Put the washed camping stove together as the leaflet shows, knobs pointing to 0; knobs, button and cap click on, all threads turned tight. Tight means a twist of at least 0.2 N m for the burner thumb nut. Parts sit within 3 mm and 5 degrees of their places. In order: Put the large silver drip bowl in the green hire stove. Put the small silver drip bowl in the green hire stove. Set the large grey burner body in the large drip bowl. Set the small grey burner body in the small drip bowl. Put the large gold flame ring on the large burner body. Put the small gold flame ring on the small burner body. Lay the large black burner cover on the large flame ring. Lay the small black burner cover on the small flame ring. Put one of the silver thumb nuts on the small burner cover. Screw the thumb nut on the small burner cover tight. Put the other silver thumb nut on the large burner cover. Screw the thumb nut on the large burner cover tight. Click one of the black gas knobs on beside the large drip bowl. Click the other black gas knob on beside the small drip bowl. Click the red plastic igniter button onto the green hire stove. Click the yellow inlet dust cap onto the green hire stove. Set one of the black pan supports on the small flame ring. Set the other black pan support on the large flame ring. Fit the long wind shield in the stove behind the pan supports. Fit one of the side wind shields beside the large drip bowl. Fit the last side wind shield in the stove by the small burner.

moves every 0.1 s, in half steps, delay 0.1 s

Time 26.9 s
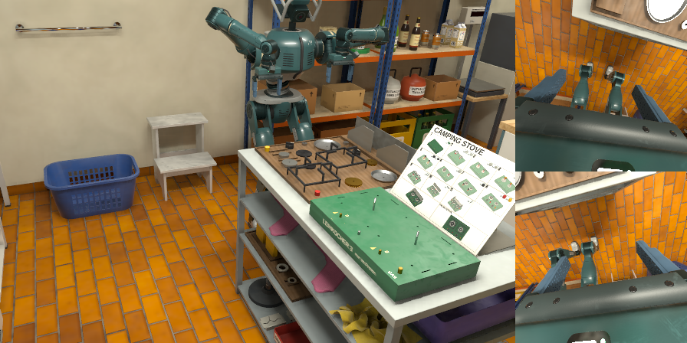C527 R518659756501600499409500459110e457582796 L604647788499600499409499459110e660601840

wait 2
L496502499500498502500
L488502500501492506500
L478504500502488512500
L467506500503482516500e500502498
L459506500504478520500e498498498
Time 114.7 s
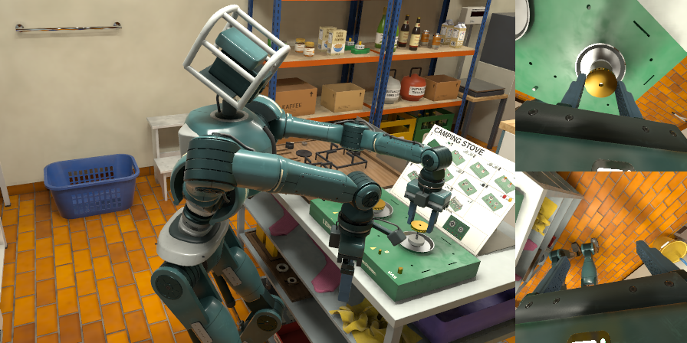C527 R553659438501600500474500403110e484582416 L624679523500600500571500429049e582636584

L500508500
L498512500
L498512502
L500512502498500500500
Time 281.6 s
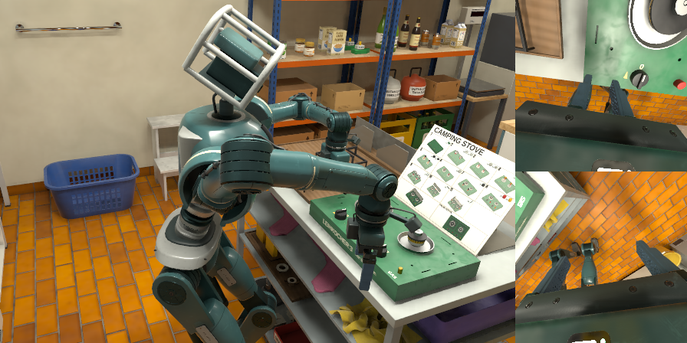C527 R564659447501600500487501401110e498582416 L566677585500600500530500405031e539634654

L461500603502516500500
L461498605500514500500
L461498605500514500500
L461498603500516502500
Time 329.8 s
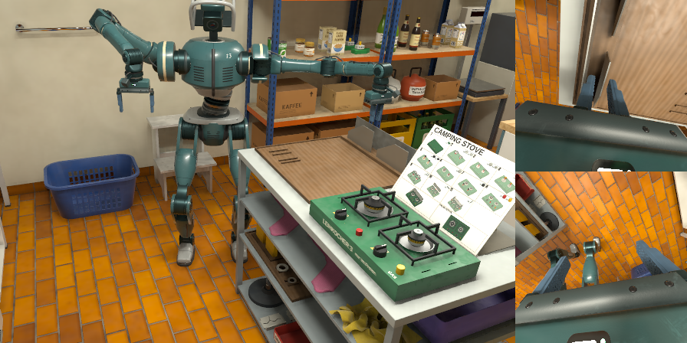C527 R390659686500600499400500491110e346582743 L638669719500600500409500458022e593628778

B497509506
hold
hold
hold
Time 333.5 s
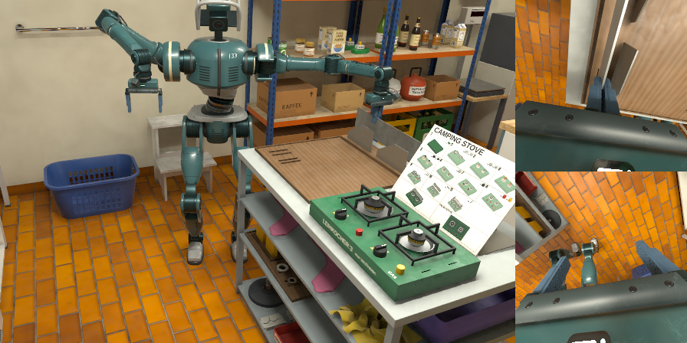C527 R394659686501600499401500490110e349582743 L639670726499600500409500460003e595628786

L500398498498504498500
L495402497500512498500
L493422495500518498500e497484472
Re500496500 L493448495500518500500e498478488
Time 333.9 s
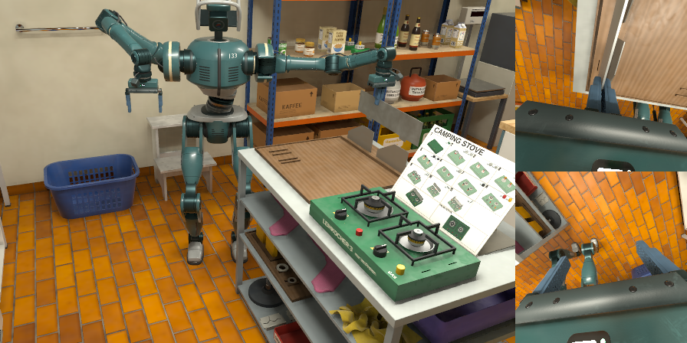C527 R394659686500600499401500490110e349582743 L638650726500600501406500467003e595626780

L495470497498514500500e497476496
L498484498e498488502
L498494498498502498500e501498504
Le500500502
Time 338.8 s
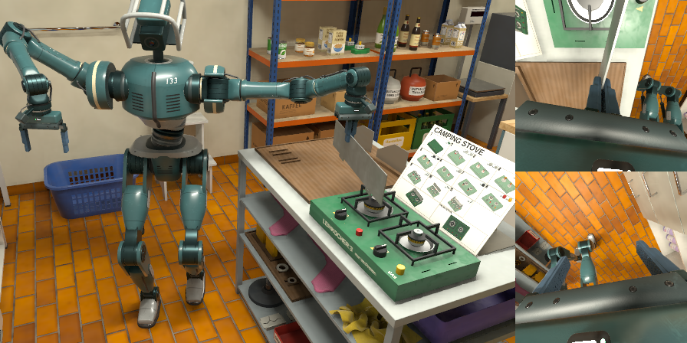C527 R343659576500600499400500496110e303582630 L588647599500600501402500479003e551623654

B567523538
B564522536
B562520534
B558519533
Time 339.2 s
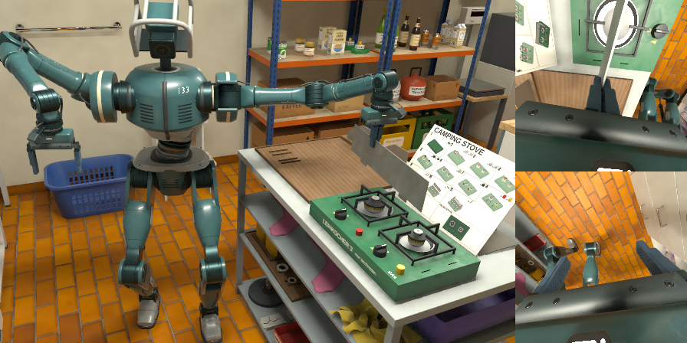C527 R365659541500600499401500486110e319582592 L606647591500600501405500468003e563623642

B554518531
B548516527
B543514524
B537512521
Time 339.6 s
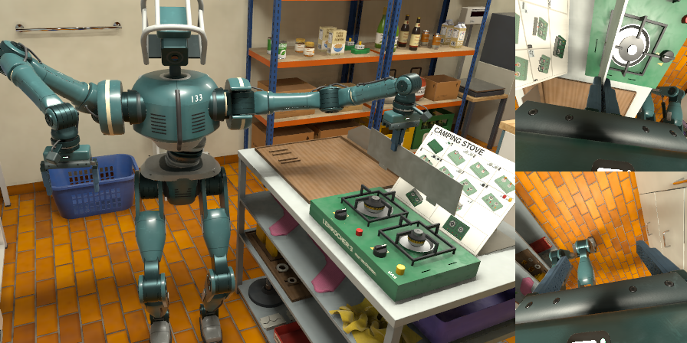C527 R385659516500600499403500477110e335582564 L621647586499600501408500460003e573623633

B532510517
B525508513
B518506510
B511503507
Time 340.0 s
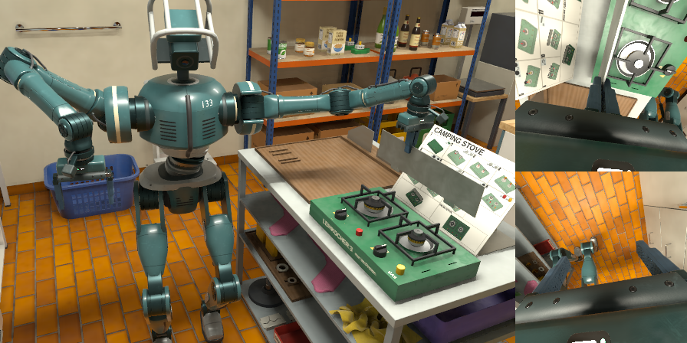C527 R398659502501600500404500473110e344582550 L630647584499600501410500456003e579623629

hold
hold
hold
L500496500498500498500
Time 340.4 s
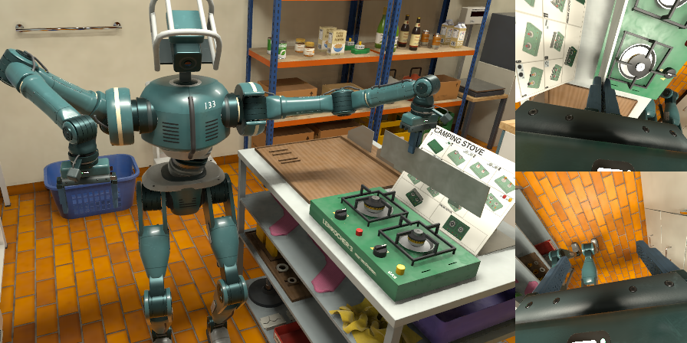C527 R399659501501600499404500472110e344582548 L631647584500600501410500455003e579623629

hold
hold
hold
L504508479498502498500
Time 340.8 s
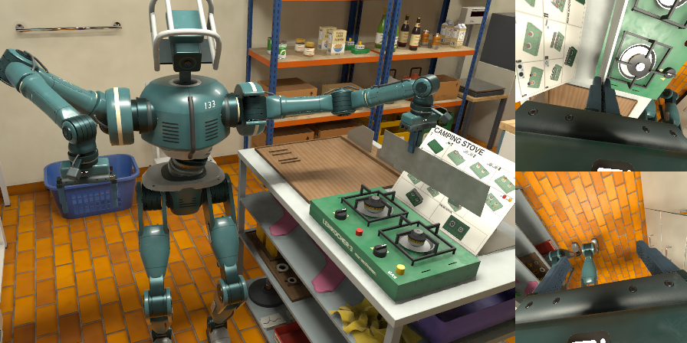C527 R399659501501600499404500472110e344582548 L631647584500600500411500455003e579623629

L510522455498504498500
L514538434498506500500
L516550426498506500500
L513566438
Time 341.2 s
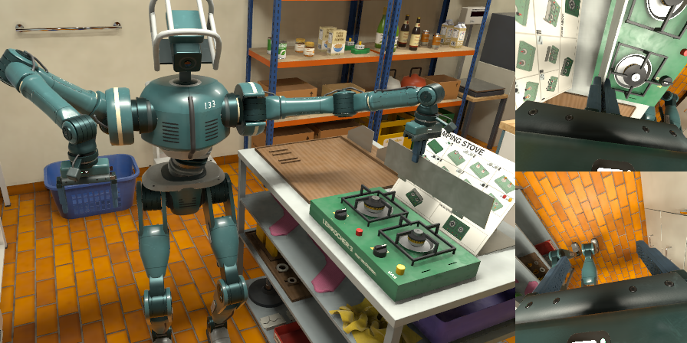C527 R399659501501600499404500472110e344582548 L633654572499600500409499459003e580622620

L508578460498502498500
L505572485
L501554496
L500526500
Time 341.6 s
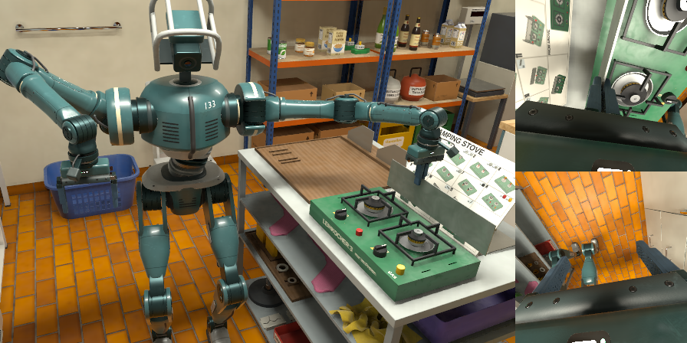C527 R399659501501600499404500472110e344582548 L635669567500600500409499459003e580625617

L500506502
hold
hold
hold
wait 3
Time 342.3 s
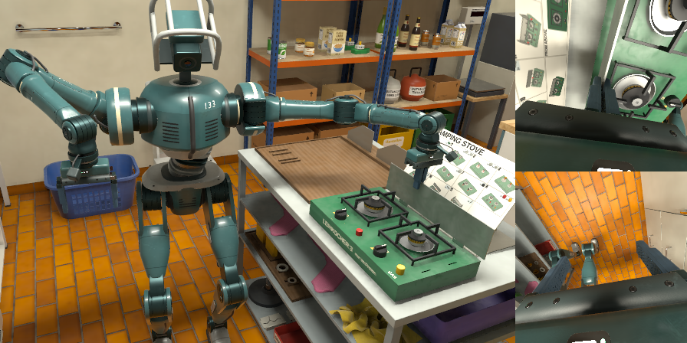C527 R399659501501600499404500472110e344582548 L635670567500600499409499459003e580626618

hold
L497502493498502498500
L493506487
L494506489
hold
L500502500
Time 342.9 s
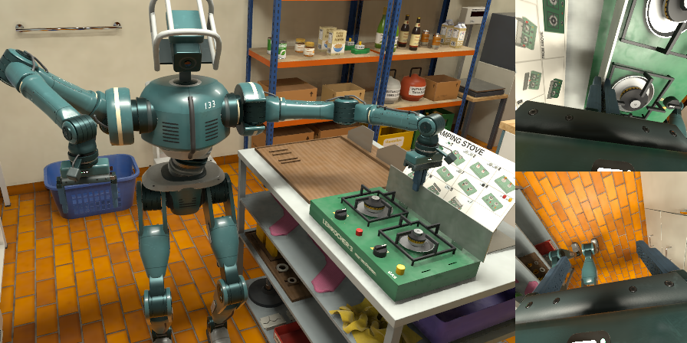C527 R399659501501600499404500472110e344582548 L634672565500600499408500460003e580626618

L500502500
L500504500
L500502500
L500502500
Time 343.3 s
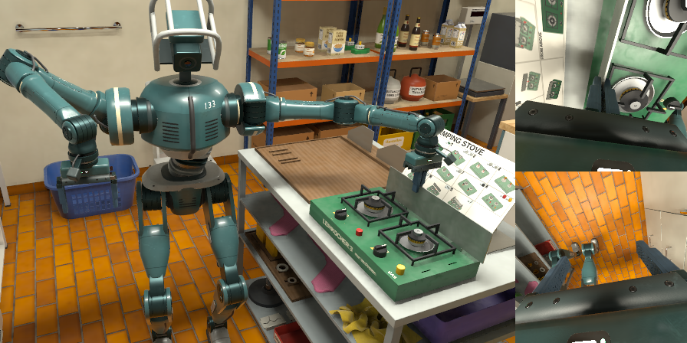C527 R399659501501600499404500472110e344582548 L634672565500600499408500460003e580626618

L500504500
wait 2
L502504502
L502502502
L500502500
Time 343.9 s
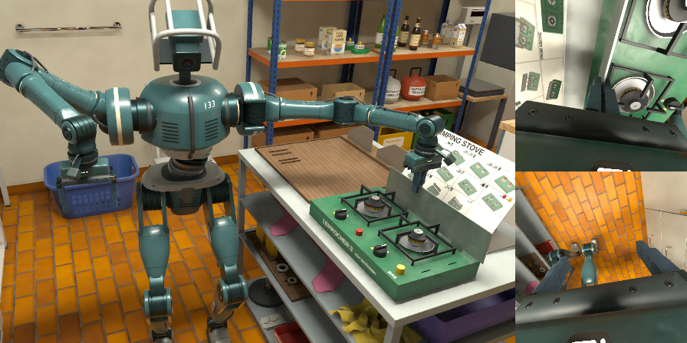C527 R399659501501600499404501472110e344582548 L634672565500600499408500460003e580626618

L498502498
hold
L500502498498498500500
L502502500
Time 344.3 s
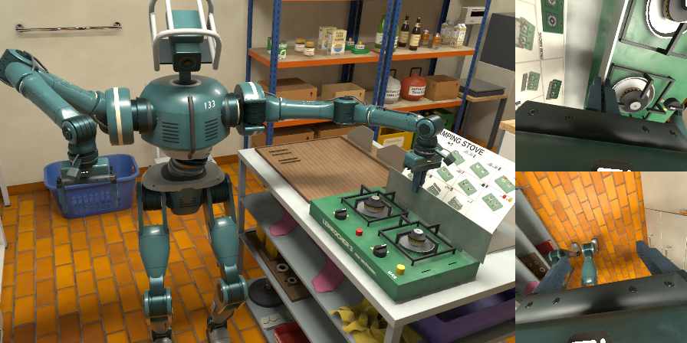C527 R399659501501600499404501472110e344582548 L633672565501600499408500460003e580626618

L504502499
L504502501498500500500
L503502504498502500500
L498502502
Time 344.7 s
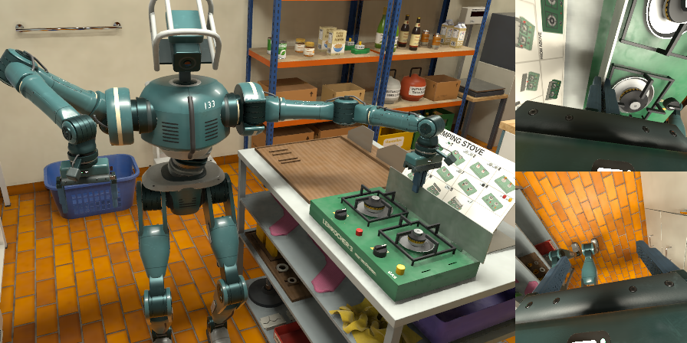C527 R399659501501600499404501472110e344582548 L634672565499600499408499460003e580626617

L496502501
L498502498500500498500
L502502500
L502504500
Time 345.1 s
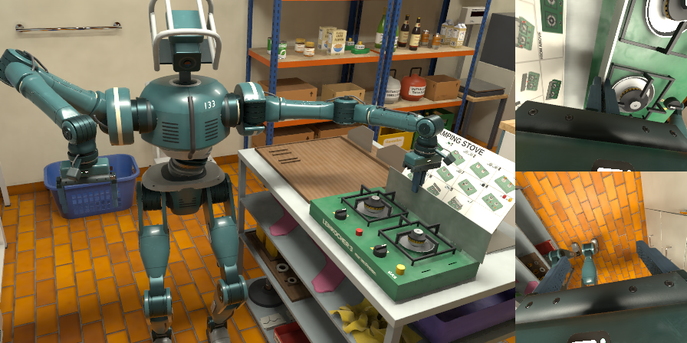C527 R399659501501600499404501472110e344582548 L633672565500600499408500461003e580627618

hold
hold
L504504499
L506502501
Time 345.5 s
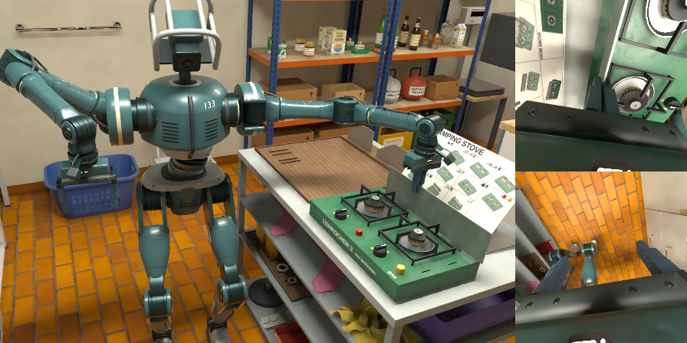C527 R399659501501600499404501472110e344582548 L633672565500600499408499461003e580627618

L502502500
L495502497
L495502495500498498500
L499502494
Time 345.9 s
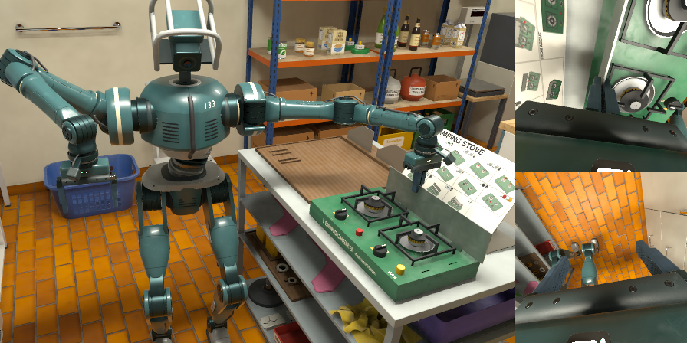C527 R399659501501600499404501472110e344582548 L633672565501600499408500460003e580627618

L506502497498498502500
L508502500
L507502505500502500500
L502502508
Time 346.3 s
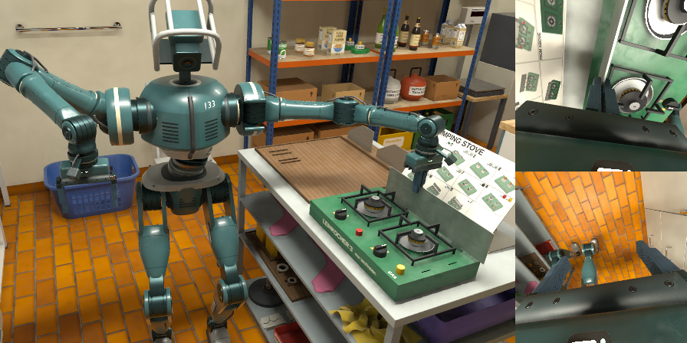C527 R399659501501600499404501472110e344582548 L634672565499600498408499460003e580627617

L497502507500502498500
L492502502
L495502497
L501502496
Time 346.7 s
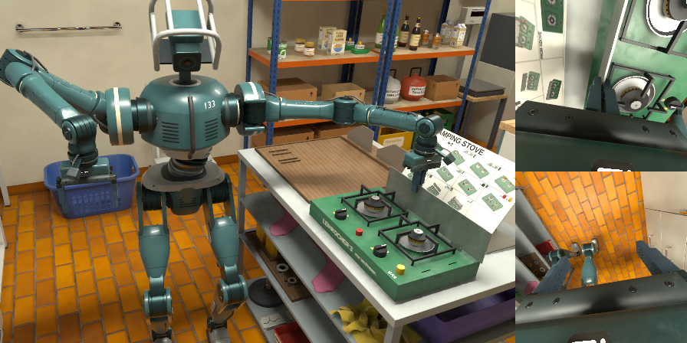C527 R399659501501600499404501472110e344582548 L633672565500600499408500461003e580627619

L504504497500498500500
L504504497500498500500
hold
hold
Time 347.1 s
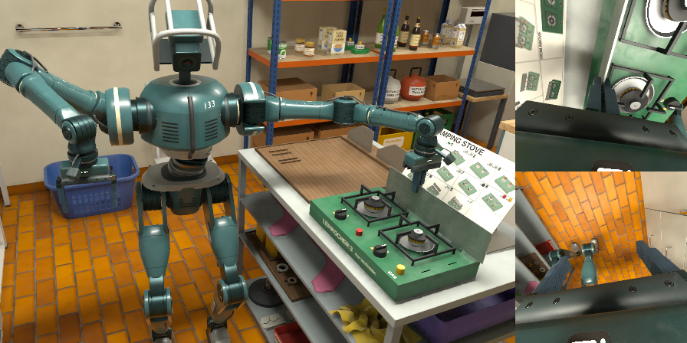C527 R399659501501600499404501472110e344582548 L634672565500600498408499460003e580627618

hold
L502498500
L502490500
L504486501
L506484501
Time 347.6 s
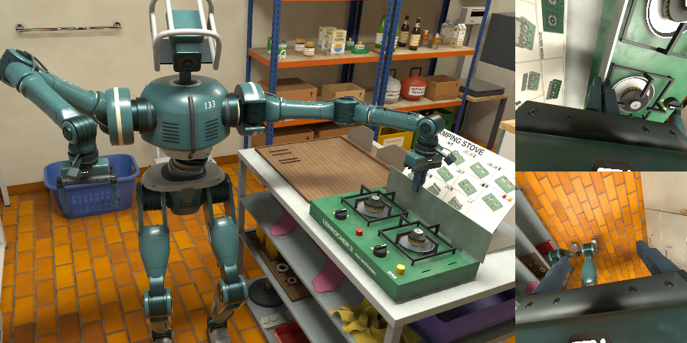C527 R399659501501600499404500472110e344582548 L634671565500600499408499460003e580626617

L506488501
hold
hold
hold
L498502498
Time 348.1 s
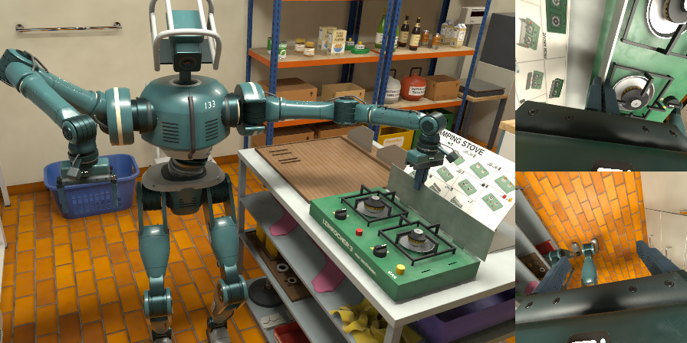C527 R399659501501600499404500472110e344582548 L635670565500600499408499460003e580626617

L493506495
hold
L498502498
L500502500
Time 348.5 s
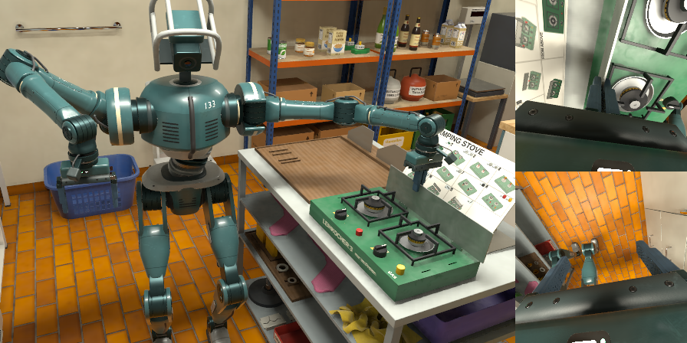C527 R399659501501600499404500472110e344582548 L634672565500600499408499460003e580626617

L500502500
L500502498
L500502498
L500504500
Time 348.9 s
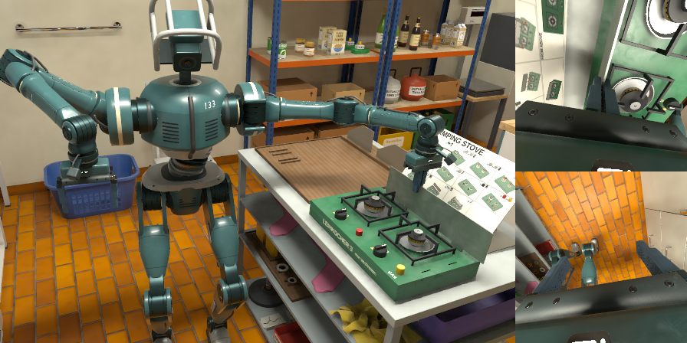C527 R399659501501600499404501472110e344582548 L634672565500600498408499460003e580627618

L500504500
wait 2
L502504502
hold
L500502500
L498502498
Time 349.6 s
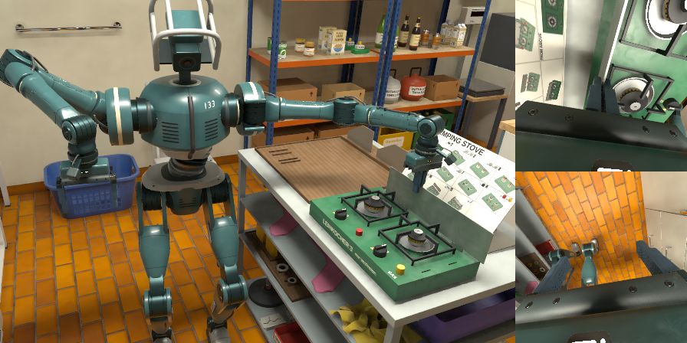C527 R399659501501600499404501472110e344582548 L634672565500600498408499460003e580627617

hold
hold
L502502500
hold
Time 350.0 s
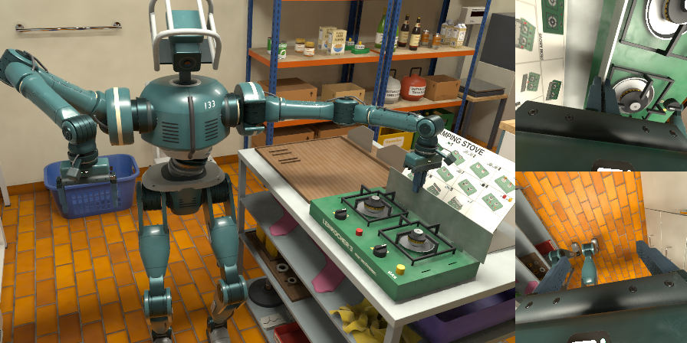C527 R399659501501600499404501472110e344582548 L634672565500600498408500460003e580627618

L502502502
L501502504500502500500
L498502502
L496502501
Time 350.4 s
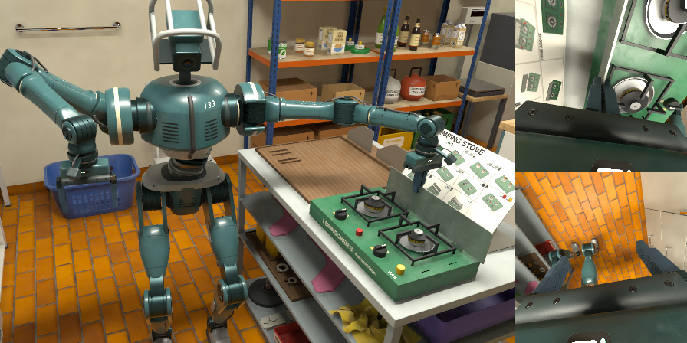C527 R399659501501600499404501472110e344582548 L634672565500600498408499461003e580627618

L498502500
L500502500
L502504500500498500500
hold
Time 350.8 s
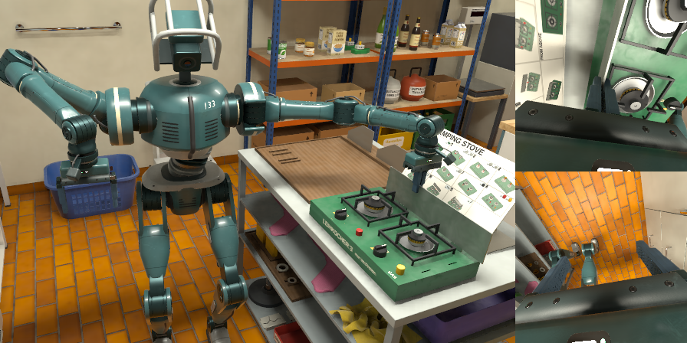C527 R399659501501600499404501472110e344582548 L634672565500600498408500460003e580627618

hold
L504504501
hold
L500502500
L495502497
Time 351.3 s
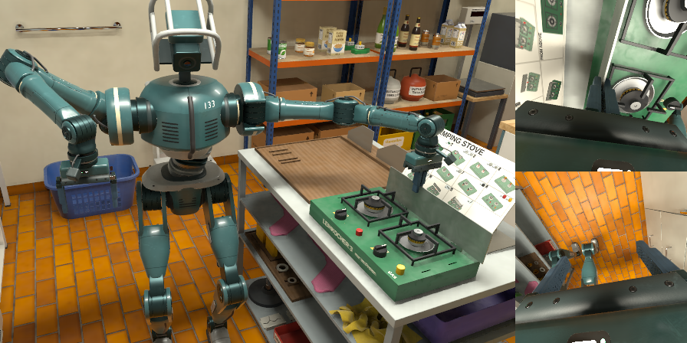C527 R399659501501600499404501472110e344582548 L634672565500600498408499460003e580627618

L497502494
hold
L506502497500498502500
L508502500
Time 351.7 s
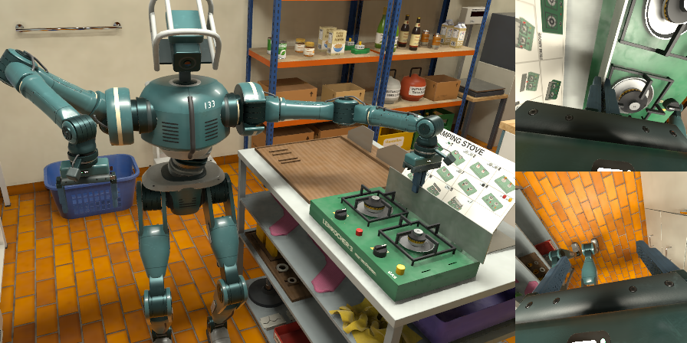C527 R399659501501600499404501472110e344582548 L634672564500600498409499460003e580627617

L507502505500502500500
L502502510
L497502507
L492502502
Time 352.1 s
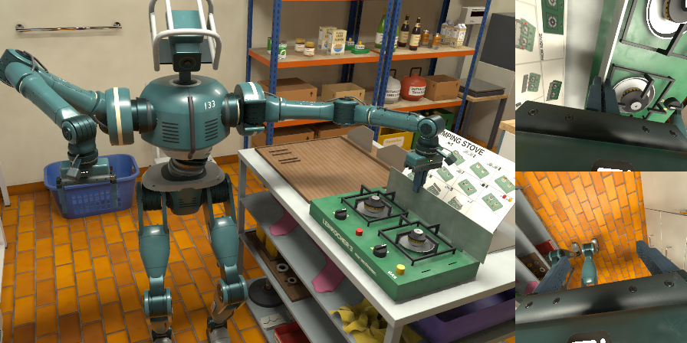C527 R399659501501600499404501472110e344582548 L634672565500600499408499460003e580627618

L495502497
L501502496e498492492
L504504497
hold
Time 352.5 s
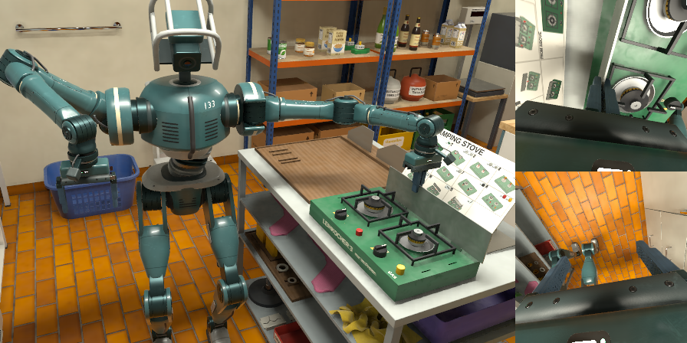C527 R399659501501600499404501472110e344582548 L634672565500600498408499460003e580626618

hold
L502498498
L502490498
L506486499
L507484503
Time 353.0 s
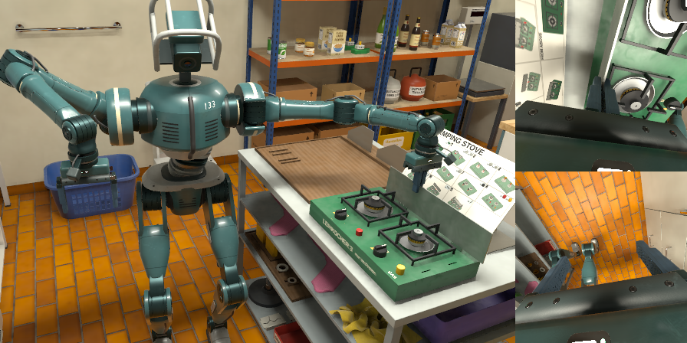C527 R399659501501600499404500472110e344582548 L634672565500600499408499460003e580626617

L507488503
hold
hold
hold
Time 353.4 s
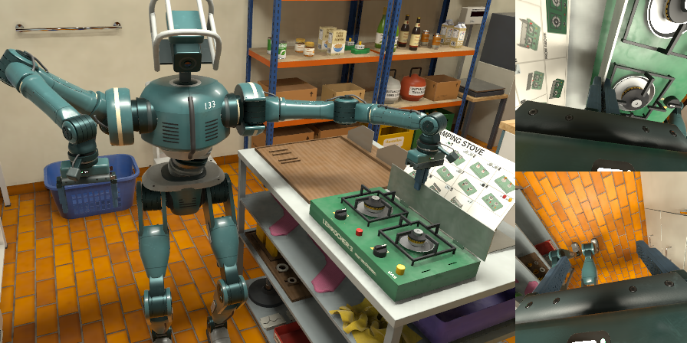C527 R399659501501600499404500472110e344582548 L635670566500600499408499460003e580625616

L495502497
L491506496498498498500
L493506497
L498502498498500500500
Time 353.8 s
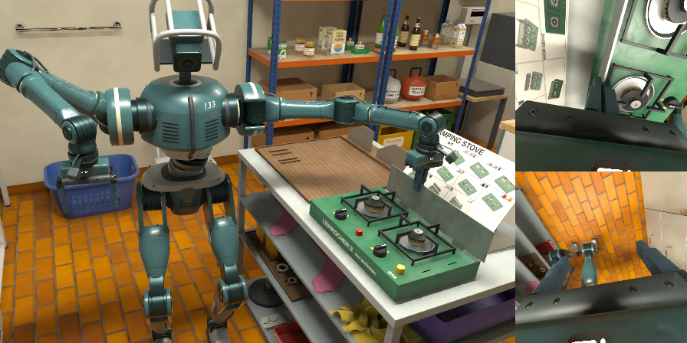C527 R399659501501600499404500472110e344582548 L634671565500600499408500460003e580626618

hold
L500502498
L498504500
L498504500
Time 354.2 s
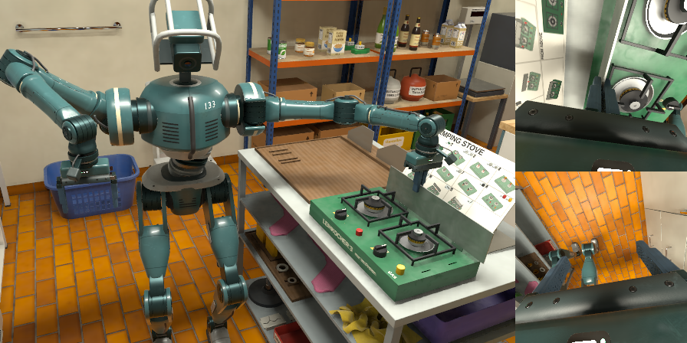C527 R399659501501600499404500472110e344582548 L634672565500600499408499460003e580626618

L500502502
L500504500
hold
hold
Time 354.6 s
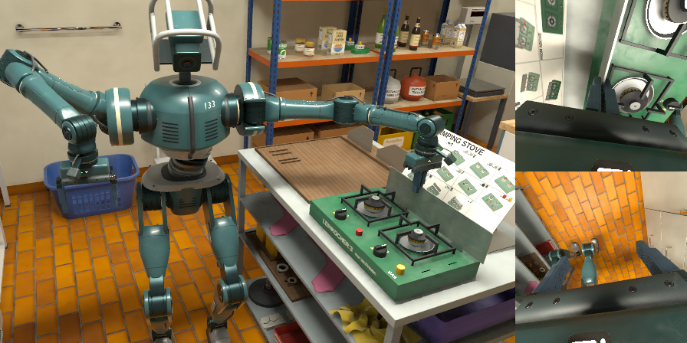C527 R399659501501600499404501472110e344582548 L634672565500600498408499460003e580626618

hold
L502504502
hold
L500502500
L498502498
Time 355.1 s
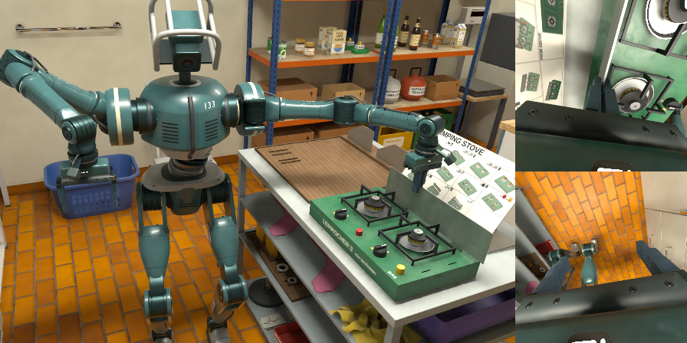C527 R399659501501600499404501472110e344582548 L634672565500600498408499460003e580626618

hold
L500502498
L502502500
L504502499
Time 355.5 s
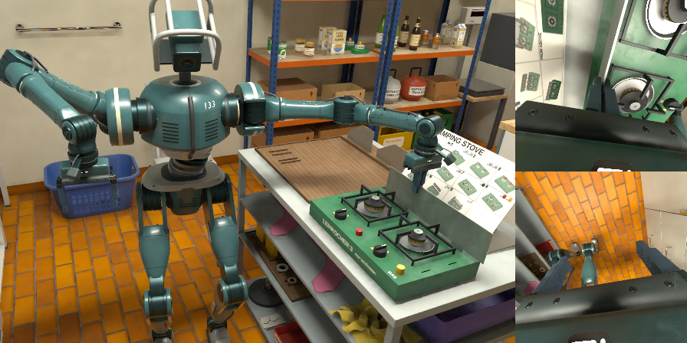C527 R399659501501600499404501472110e344582548 L634672565500600498408500460003e580626618

L504502501
L503502504
L498502502
L496502501
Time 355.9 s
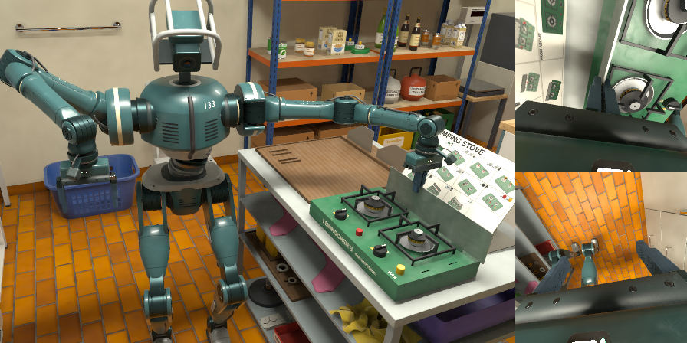C527 R399659501501600499404501472110e344582548 L634672565500600498408499460003e580626618

hold
L502504500
hold
hold
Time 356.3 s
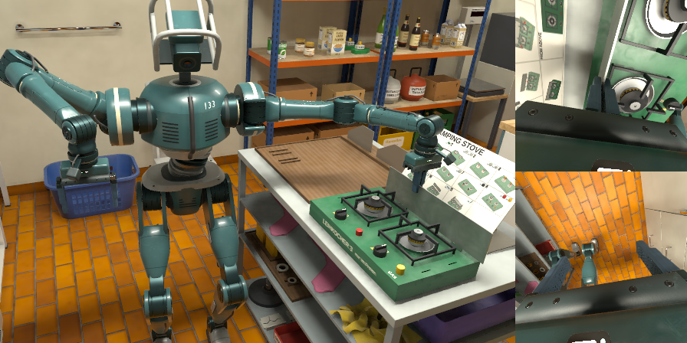C527 R399659501501600499404501472110e344582548 L634672565500600498408499460003e580626618

hold
L504504499
L504504501
L500502498
L495502497
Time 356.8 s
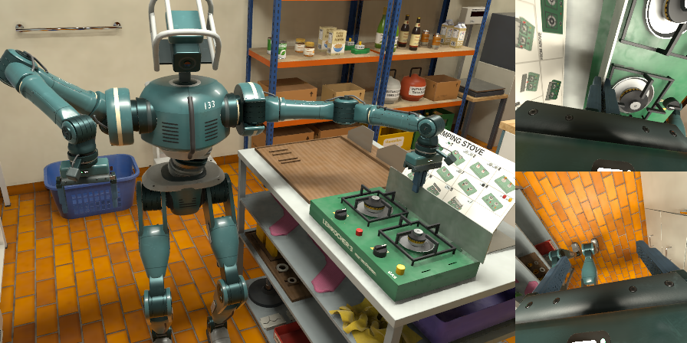C527 R399659501501600499404501472110e344582548 L634672565499600498408499460003e580626618

L495502495
L499502494500498500500
L506502497
L508502500
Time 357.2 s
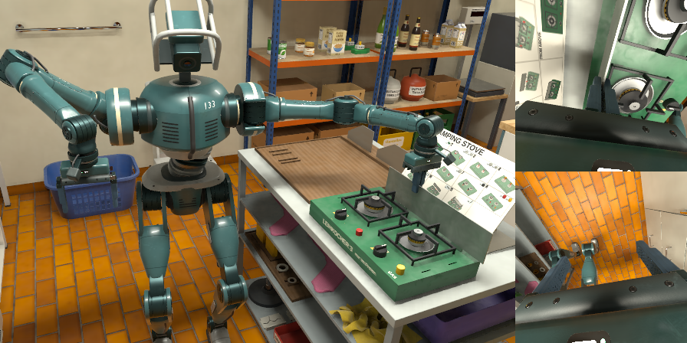C527 R399659501501600499404501472110e344582548 L633672564500600498409500459003e580626618

L507502505500502500500
L502502508
L497502507500502500500
L492502502
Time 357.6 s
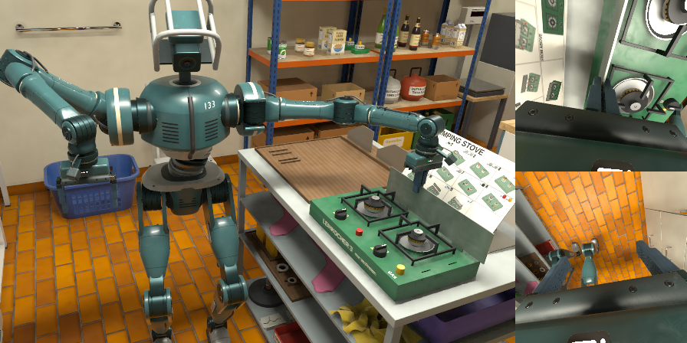C527 R399659501501600499404501472110e344582548 L634672565500600498408499460003e580626618

L495502497500500500500
L501504496
hold
hold
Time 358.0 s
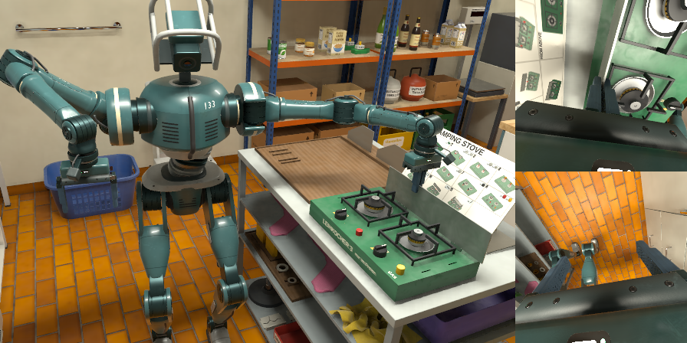C527 R399659501501600499404501472110e344582548 L634672565500600498408499460003e580626618

hold
L502498500
L502490500
L506486501
L506484501
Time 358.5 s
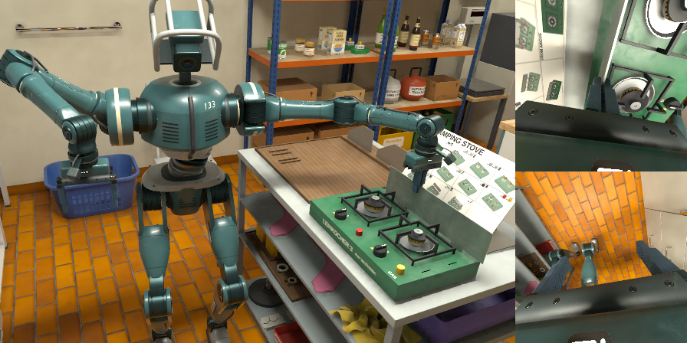C527 R399659501501600499404500472110e344582548 L634672565500600499408499460003e580626617

L506490501
L504494501498498498500
hold
hold
